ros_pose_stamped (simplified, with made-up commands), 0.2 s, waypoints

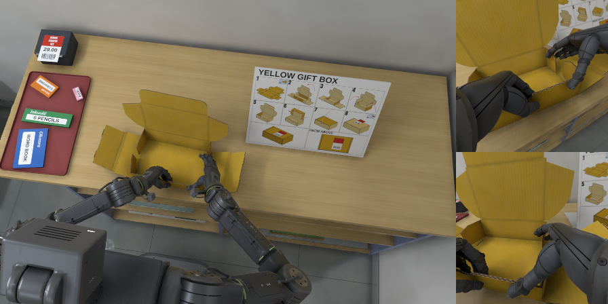R 450 -94 67, 16 69 -71, 98 -18 5, 81, tips 17 -22 97, 19 96 100, 9 98 99, -13 102 96, -24 92 83. L 403 -13 47, -1 -50 -87, -100 3 0, 0, tips 13 -32 103, 17 -43 104, 4 -44 104, -10 -45 101, -23 -43 92. Base. Camera 76 -266 1303, 35 6 -93, 18 -98 0
right_pose: {position: {x: 0.4495, y: -0.0943, z: 0.0668}, orientation: {x: -0.704, y: -0.599, z: -0.307, w: 0.227}}
right_gripper: {position: 0.0806}
right_thumb: {thumb_x: 0.0166, thumb_y: -0.0217, thumb_z: 0.0970}
right_index: {index_x: 0.0186, index_y: 0.0959, index_z: 0.1002}
right_middle: {middle_x: 0.0094, middle_y: 0.0979, middle_z: 0.0992}
right_ring: {ring_x: -0.0126, ring_y: 0.1021, ring_z: 0.0961}
right_little: {little_x: -0.0235, little_y: 0.0919, little_z: 0.0826}
left_pose: {position: {x: 0.4033, y: -0.0133, z: 0.0470}, orientation: {x: 0.671, y: -0.695, z: 0.181, w: 0.185}}
left_gripper: {position: 0.0000}
left_thumb: {thumb_x: 0.0126, thumb_y: -0.0325, thumb_z: 0.1035}
left_index: {index_x: 0.0170, index_y: -0.0428, index_z: 0.1045}
left_middle: {middle_x: 0.0039, middle_y: -0.0436, middle_z: 0.1038}
left_ring: {ring_x: -0.0097, ring_y: -0.0450, ring_z: 0.1015}
left_little: {little_x: -0.0233, little_y: -0.0432, little_z: 0.0916}
base: {forward: 0.0000, left: 0.0000, turn_left: 0.000}

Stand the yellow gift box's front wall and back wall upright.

right_pose: {position: {x: 0.4486, y: -0.0936, z: 0.0597}, orientation: {x: -0.708, y: -0.594, z: -0.301, w: 0.238}}
right_thumb: {thumb_x: 0.0126, thumb_y: -0.0159, thumb_z: 0.0994}
right_index: {index_x: 0.0177, index_y: 0.0936, index_z: 0.1010}
right_middle: {middle_x: 0.0035, middle_y: 0.0964, middle_z: 0.1005}
right_ring: {ring_x: -0.0105, ring_y: 0.0933, ring_z: 0.1004}
right_little: {little_x: -0.0236, little_y: 0.0909, little_z: 0.0835}
left_pose: {position: {x: 0.4051, y: -0.0132, z: 0.0434}, orientation: {x: 0.673, y: -0.694, z: 0.180, w: 0.185}}
left_thumb: {thumb_x: 0.0127, thumb_y: -0.0497, thumb_z: 0.0966}
left_index: {index_x: 0.0166, index_y: -0.0348, index_z: 0.1011}
left_middle: {middle_x: 0.0040, middle_y: -0.0389, middle_z: 0.1013}
left_ring: {ring_x: -0.0106, ring_y: -0.0451, ring_z: 0.1012}
left_little: {little_x: -0.0228, little_y: -0.0417, little_z: 0.0910}
base: {forward: 0.0001, left: 0.0000, turn_left: 0.000}
